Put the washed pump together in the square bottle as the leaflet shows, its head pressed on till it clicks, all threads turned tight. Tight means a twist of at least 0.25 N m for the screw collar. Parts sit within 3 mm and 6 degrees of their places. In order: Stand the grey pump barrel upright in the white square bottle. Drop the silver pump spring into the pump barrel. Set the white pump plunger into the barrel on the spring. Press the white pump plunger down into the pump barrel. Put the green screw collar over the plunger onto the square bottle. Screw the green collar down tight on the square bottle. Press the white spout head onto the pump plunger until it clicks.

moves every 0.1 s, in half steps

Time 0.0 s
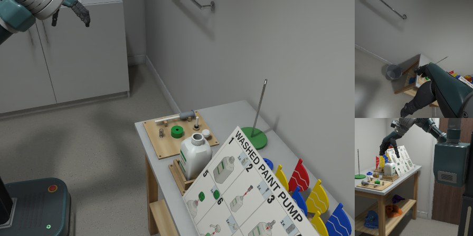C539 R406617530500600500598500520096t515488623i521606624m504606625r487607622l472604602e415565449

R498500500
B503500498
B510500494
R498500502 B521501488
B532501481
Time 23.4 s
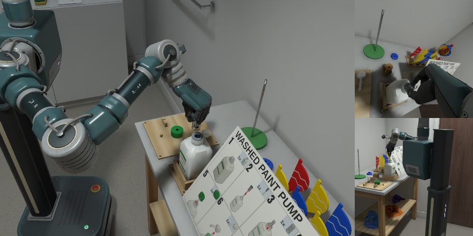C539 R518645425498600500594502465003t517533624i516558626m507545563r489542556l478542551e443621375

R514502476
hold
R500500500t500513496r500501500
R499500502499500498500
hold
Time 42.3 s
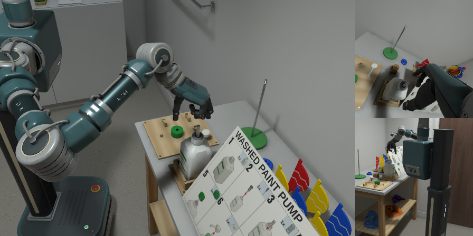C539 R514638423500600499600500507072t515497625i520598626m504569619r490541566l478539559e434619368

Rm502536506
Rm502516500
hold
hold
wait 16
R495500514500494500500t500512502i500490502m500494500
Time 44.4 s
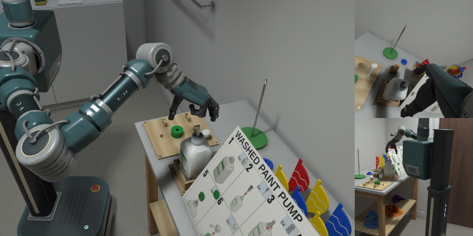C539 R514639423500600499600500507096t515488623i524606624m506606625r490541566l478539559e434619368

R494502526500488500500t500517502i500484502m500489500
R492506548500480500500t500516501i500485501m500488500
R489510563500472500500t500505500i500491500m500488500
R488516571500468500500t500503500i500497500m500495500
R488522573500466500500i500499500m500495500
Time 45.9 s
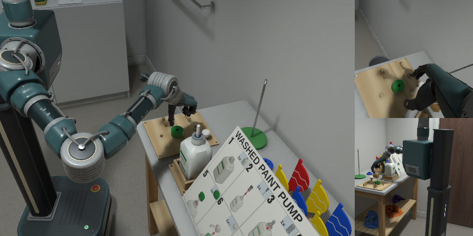C539 R507678468500600499566500576066t515506625i524587626m506587625r490541566l479539559e446639382

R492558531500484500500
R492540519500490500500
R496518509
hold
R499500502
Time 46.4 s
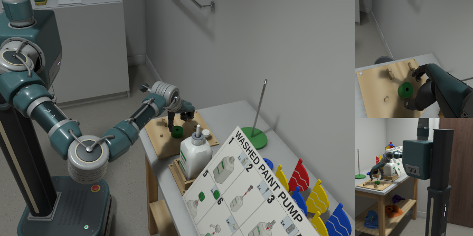C539 R507688472500600499559501581066t515506625i524587626m506587625r490541566l479539559e447644385

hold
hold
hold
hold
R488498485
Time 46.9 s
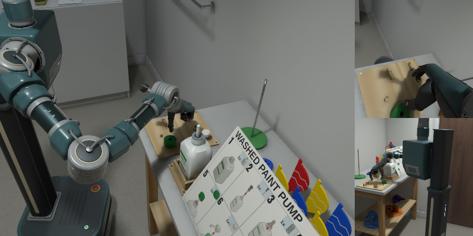C539 R507688472500600499559500581066t515506625i524587626m506587625r490541566l479539559e447644385

R479496468
R475496459e470486464
R476498463
R486498477
hold
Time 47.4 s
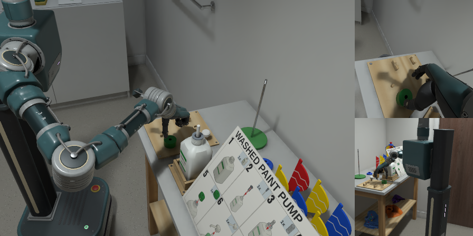C539 R502688463500600499559500581066t515506625i524587626m506587625r490541566l479539559e440641377

hold
R499500502
hold
R498500501499500498500
hold
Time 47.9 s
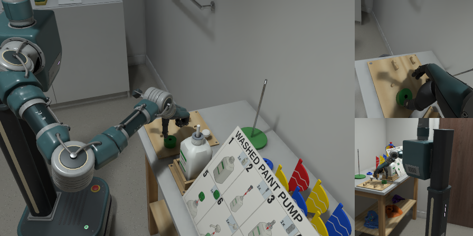C539 R502688463501600499559500581066t515506625i524587626m506587625r490541566l479539559e440641377

hold
R494498493
R489498482
R486498477
R487498481
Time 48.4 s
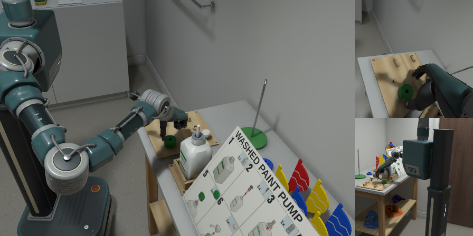C539 R500687459501600499559500581066t515506625i524587626m506587625r490541566l479539559e438640375

R493500487
hold
R498500501
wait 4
R499512502501500502500
R498524501
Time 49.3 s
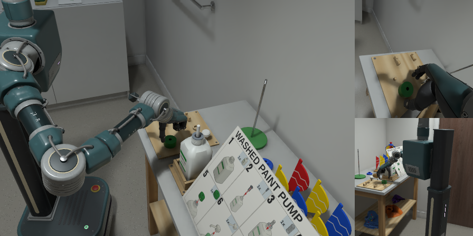C539 R499688458501600499559500581066t515506625i524587626m506587625r490541566l479539559e436640374

R498534501499500502500
R499534502
R499528502500500500500
R497518503
R498508501
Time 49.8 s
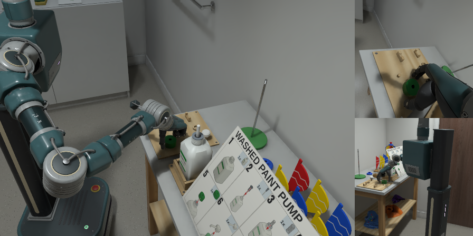C539 R499696458499600499559501581066t515506625i524587626m506587625r490541566l479539559e436643375

hold
R499500502
hold
Rt500502500i500499500m500497500
Rt500504500i500496500m500495500
Rt500504500m500495500
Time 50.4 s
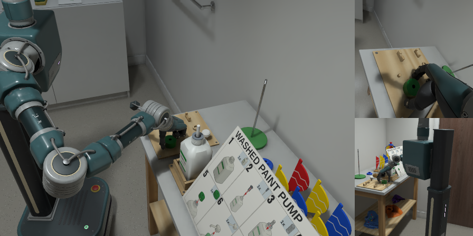C539 R499697458499600499559501581060t515509625i524585626m506584625r490541566l479539559e436644375

Rt500504500i500496500m500495500
Rt500504500i500496500m500495500
Ri500495500m500495500
Rt500504500i500495500m500495500
Rt500504500i500495500m500495500
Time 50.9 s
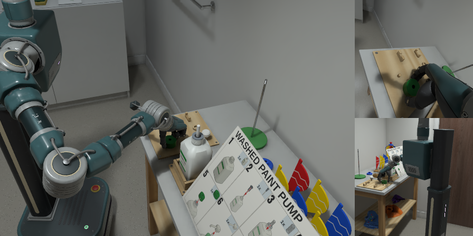C539 R499697458499600499559501581048t515514625i524578626m506576625r490541566l479539559e436644375

Rt500504500i500495500m500495500
Rt500504500i500494500m500495500
Rt500499500i500494500m500499500
Ri500494500
Rt500507499i500497499m500496499
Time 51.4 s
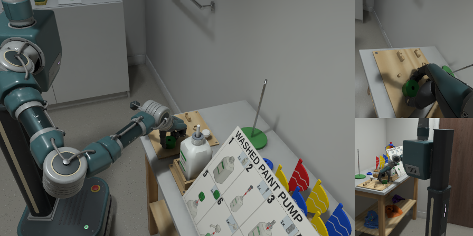C539 R499697458499600499559501581043t515514625i524571626m506573626r490541566l479539559e436644375

Rt501520496i499493498m500491497r500500498l500500498
Rt502529493i499490497m500488496r500500497
Rt502527494i498488497l501500497
R498498501i498487497m500486496r500500497
R498486501500496500500t503527494i498486497r500500497l501501498
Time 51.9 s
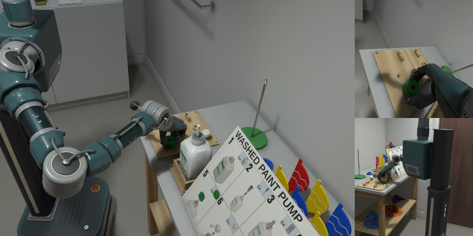C539 R499696458499600499559501581039t515517624i524571625m506572625r490540562l479539556e436644375

R499472502500492500500r500500497l500500498
R500450500500486500500t503528493m499486495r500500497l500500498
R503430497500478500500t502529493l500500498
R508416490500472500500t502529492i498486496r500501497l500501498
R509412485500466500500t502530492i498485496m500485495l500501498
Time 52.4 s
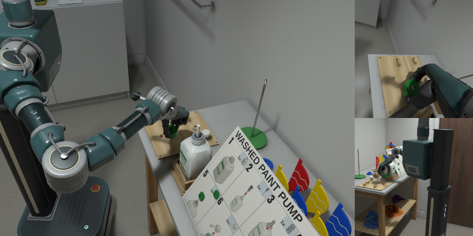C539 R500680456500600499543501590039t515518624i524571625m506571625r491541558l479540553e438638374

R511408480500462500500e519462503
R511406479501460502500r499501499l500501499e525462510
R513406478501462502500e526466514
R513408478500462500500e530470519
R514414476500460500500r500501499l500501499e533466522
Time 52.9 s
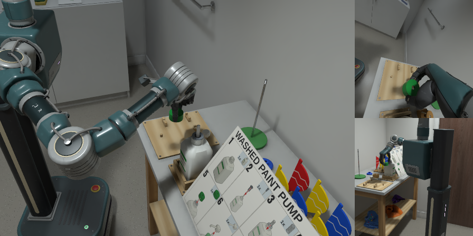C539 R504656450500600500508500600039t515518624i524571625m506571625r490542557l478541551e444629377

R516420475500460500500e534468526
R523436469498462501500
R530450463498462501500
R533460458500460500500
R536466455500462500500
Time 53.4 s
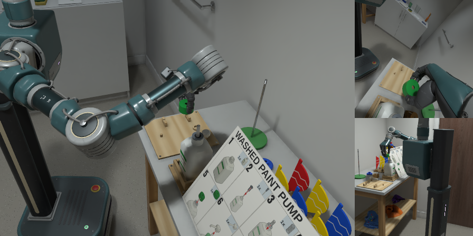C539 R512641440500600500472500596039t515518624i524571625m506571625r490543556l478542551e453621385

R535476454498464501500
R533486454498468501500e531464541
R527496460498476501500
R517500469498484499500
R506502484
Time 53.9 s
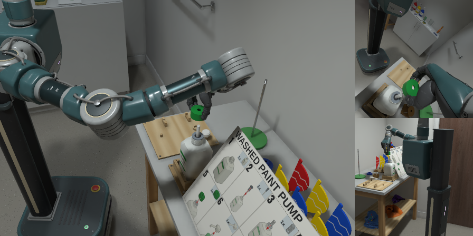C539 R519639429499600499451500587039t515518624i524571625m506571625r490543556l478542551e460614394

R501500496e501490504
Re500484500
R499498502500500500500
hold
hold
hold
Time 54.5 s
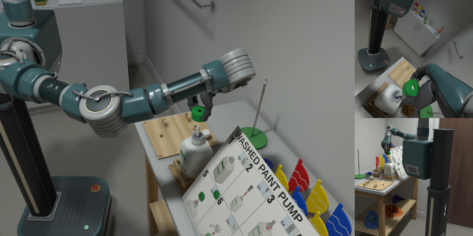C539 R519639429499600499451500587039t515518624i524571625m506571625r490543556l478542551e460612394

R496504491
R495510481
R496522476
R497530480
R497534488
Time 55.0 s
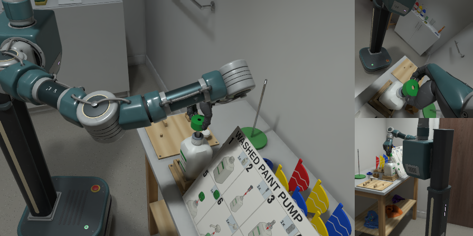C539 R519644424499600499451500587039t515518624i524571625m506571625r490543556l478542551e458614392

R497532495
R496524501
R497514503
hold
hold
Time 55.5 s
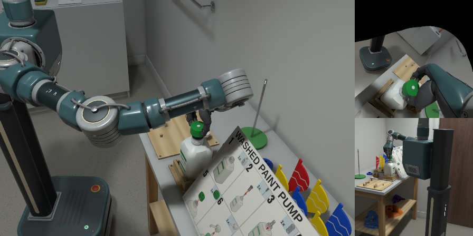C539 R519649424499600499451500587039t515518624i524571625m506571625r490543556l478542551e458617391

hold
R498506501
R498512501
R499522502
R497526503
R497524503
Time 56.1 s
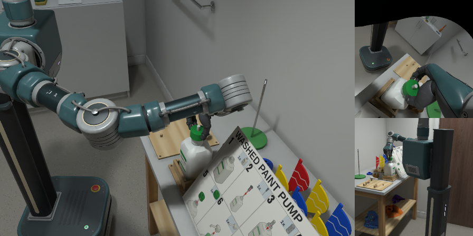C539 R519653423499600499451500587039t515518624i524571625m506571625r490543556l478542551e457619391

R497516503500502500500
R497508503500516500500e490500486
R499502502501530498500
R498500501501536498500
R499500502499536498500
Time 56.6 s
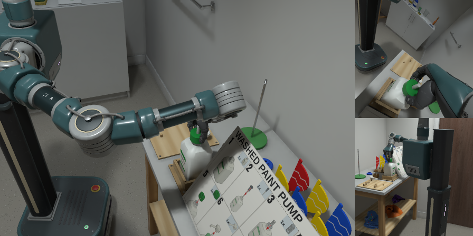C539 R519656423500600500467500594039t514518624i524571625m506571625r490543556l478542551e454621385

R499500502500538500500
R499500502500542500500
R498500501499568498500
R501500502499594498500e432500437
R500500500500606500500
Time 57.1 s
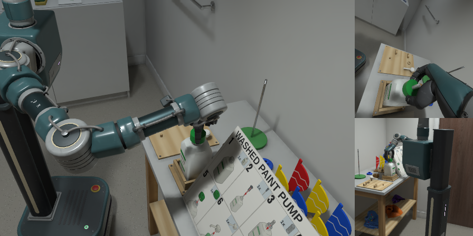C539 R520656423500600499521501598039t514518624i524571625m506571625r490543556l478542551e442622374

R500500500500606500500
R500500500499602498500
R500500500499596498500
R498502501502594499500
R498502501502594499500
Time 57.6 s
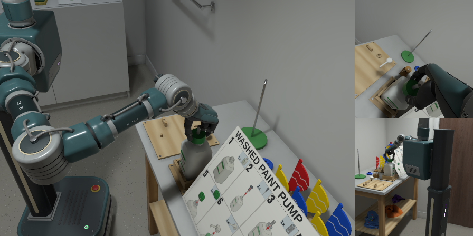C539 R520656423500600500590500543038t514518624i524571625m506571625r490543556l478542551e431620366

R500502500500596500500e518510512
R500502500498602501500
R498502499498608501500
R498502499500612500500e565490549
R498502499500614500500
